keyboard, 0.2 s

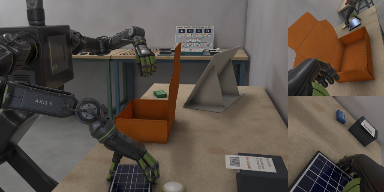R -38 422 749, 3 100 -1, 100 -3 -3, 96, tips 13 -17 121, 22 104 123, 4 105 125, -12 104 121, -27 94 107. L -8 257 1387, 6 99 -16, -30 17 94, 46, tips 15 -16 124, 21 -77 125, 4 -77 125, -13 -77 121, -28 -80 110. Base. Camera 434, -1 25 97, 100 2 0

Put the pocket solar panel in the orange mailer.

R> d1 r11 s1 x5 L> d1 s1 x1
